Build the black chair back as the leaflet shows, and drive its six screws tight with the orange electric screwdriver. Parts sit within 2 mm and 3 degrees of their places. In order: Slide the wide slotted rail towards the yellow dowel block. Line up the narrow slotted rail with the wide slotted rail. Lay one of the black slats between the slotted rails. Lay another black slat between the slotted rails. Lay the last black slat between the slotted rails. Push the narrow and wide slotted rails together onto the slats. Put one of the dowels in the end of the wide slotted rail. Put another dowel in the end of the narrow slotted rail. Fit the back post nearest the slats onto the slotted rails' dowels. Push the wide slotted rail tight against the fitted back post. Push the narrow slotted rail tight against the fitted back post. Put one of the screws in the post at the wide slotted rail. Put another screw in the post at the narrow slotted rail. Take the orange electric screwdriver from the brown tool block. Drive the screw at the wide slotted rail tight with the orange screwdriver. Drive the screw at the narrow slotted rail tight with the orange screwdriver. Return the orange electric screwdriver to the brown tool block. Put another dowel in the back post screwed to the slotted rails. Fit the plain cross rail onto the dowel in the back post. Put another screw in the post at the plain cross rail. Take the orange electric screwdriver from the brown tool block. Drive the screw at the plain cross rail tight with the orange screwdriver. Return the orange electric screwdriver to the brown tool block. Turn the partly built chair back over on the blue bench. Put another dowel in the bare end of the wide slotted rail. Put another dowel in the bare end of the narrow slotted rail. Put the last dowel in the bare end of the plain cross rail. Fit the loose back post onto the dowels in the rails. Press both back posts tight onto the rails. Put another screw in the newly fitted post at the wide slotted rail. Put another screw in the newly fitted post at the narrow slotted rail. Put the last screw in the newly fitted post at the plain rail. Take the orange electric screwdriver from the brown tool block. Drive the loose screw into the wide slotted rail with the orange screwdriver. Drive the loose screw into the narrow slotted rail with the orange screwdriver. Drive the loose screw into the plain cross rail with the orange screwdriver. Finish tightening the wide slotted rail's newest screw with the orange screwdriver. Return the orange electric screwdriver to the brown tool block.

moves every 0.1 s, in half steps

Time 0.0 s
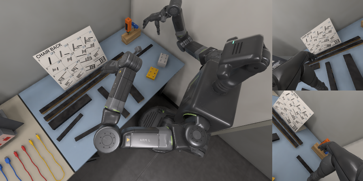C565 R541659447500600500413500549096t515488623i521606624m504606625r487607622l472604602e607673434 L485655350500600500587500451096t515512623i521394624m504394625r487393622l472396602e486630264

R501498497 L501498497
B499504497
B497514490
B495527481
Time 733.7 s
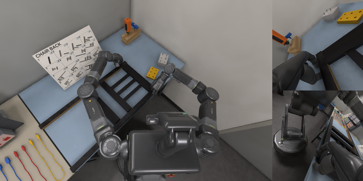C565 R559727358502600498432500426021t515529624i524564625m510566625r490540566l479539560e630682331 L482727419500600502434501425021t514470624i520433626m507436626r490460566l478461560e446674327

Rm492496500 Li507504499
L539504478496514500500i507505499
Rm492495500
Lt501500500i508506499
Rm491494500
R480500514m491493500 L539504480i508507499
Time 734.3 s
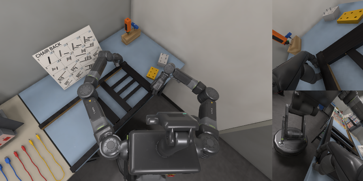C565 R559727358502600498433500426021t515529624i523564625m510566625r490540566l479539560e630682331 L482727419499600502434501425021t515471625i521434626m507436626r490460566l478461560e446674327

R485500510 L535504484
R489500504m491493500 L530504488
R494502502 L524504490i507506498
R499500503m493494499 L519506493i506506498
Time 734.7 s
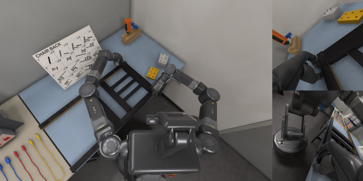C565 R560727357501600499432500426020t515529624i523564625m505563626r490540566l479539560e632682330 L481727421500600501433501426020t515471625i524437625m507436626r490460566l478461560e448674328

R503500501 L515506494
R506500498m497496499 L509506496i505503500
R507498497m498497499 L506504498i504501500
R509498494m500498499 L500504500i503499501
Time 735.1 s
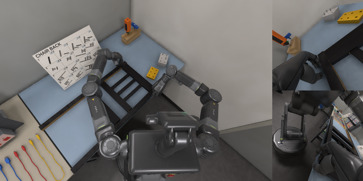C565 R561728355500600500431500428019t515529624i523564625m501561625r490540566l479539560e635683328 L481727422501600500431501428017t515471625i528442624m507436626r490460566l478461560e452674330

Rm500499499 Li502497501
Rm501500499 Li501496501
R502496499m503503500 L502504495i500495501
Rm504504501 Li500494501
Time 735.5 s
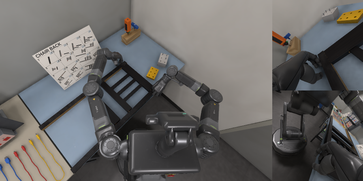C565 R562728355500600500430501429019t515529624i523564625m503562624r490540566l479539560e636683328 L481727422500600500430500429018t515471625i528440625m507436626r490460566l478461560e453674330

Rm504503501 Li499494501
Li499495501
Li499496501
R501484497 L503488497i499497501
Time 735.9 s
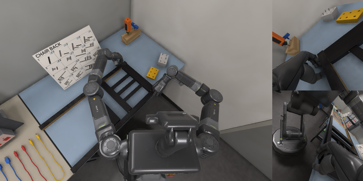C565 R562727355500600500430500429020t515529624i523564625m506564625r490540566l479539560e636683327 L481728422500600500429500429021t515471625i527435626m507436626r490460566l478461560e453674330

R501464497 L501472497i499498500
R489442489e497470510 L501456497i498499500
R473430476500502500500e492466512 L500448496i497502500
R454434460500504500500e484472513 L500454496i498502500
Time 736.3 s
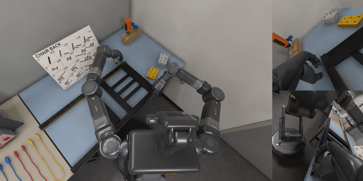C565 R558715352500600501429501430020t515529624i523564625m506564625r490540566l479539560e636678329 L481719422500600500429500429021t515471625i524434626m507436626r490460566l478461560e452671330

R439448449500506500500e475482514 L500462496
R430462444500506500500e470488516 L501480497
R428466443498506501500e464486518
R430466442498506501500
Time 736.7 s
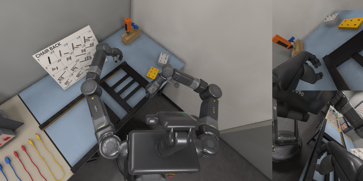C565 R545708342501600500426501432020t515529624i523564625m506564625r490540566l479539560e630674332 L481716422500600500429500429020t515471625i524435626m507436626r490460566l478461560e452669330

R430464442500506500500
R431464441501506502500
R432466443501506502500
R445472453499506503500
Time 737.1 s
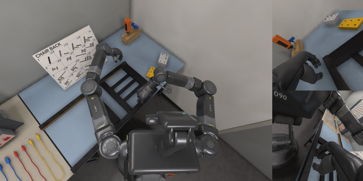C565 R528701330501600501423501436020t515529624i523564625m506564625r490540566l479539560e620670336 L481716422500600500429500429020t515471625i524435626m507436626r490460566l478461560e452669330

R461480466498504501500
R480488482
R494494491
hold
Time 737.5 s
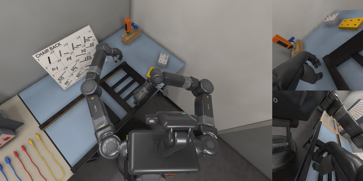C565 R524699326501600500422500437020t515529624i523564625m506564625r490540566l479539560e615668337 L481716422500600500429500429020t515471625i524435626m507436626r490460566l478461560e452669330

hold
hold
hold
B499500502
B495500512
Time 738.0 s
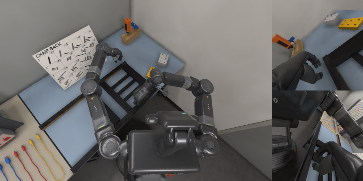C565 R524699326500600500422500437020t515529624i523564625m506564625r490540566l479539560e615668337 L481716422500600500429500429020t515471625i524435626m507436626r490460566l478461560e452669330

R501498497 B489499529
B482498546
B477497557
B475498560
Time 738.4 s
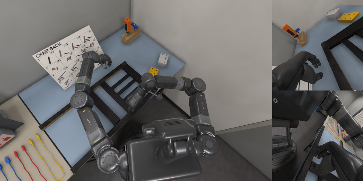C565 R514699314500600500432500427020t515529624i523564625m506564625r490540566l479539560e604668339 L457716403500600500440500420020t515471625i524435626m507436626r490460566l478461560e442669311

B478498554
B483498542
B491499524
hold
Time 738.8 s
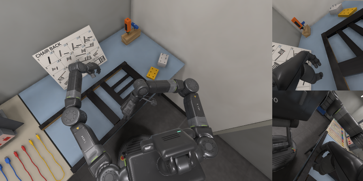C565 R507699305500600500440500420020t515529624i523564625m506564625r490540566l479539560e593669338 L442716387500600500449500414020t515471625i524435626m507436626r490460566l478461560e437669292

hold
hold
hold
L502492493
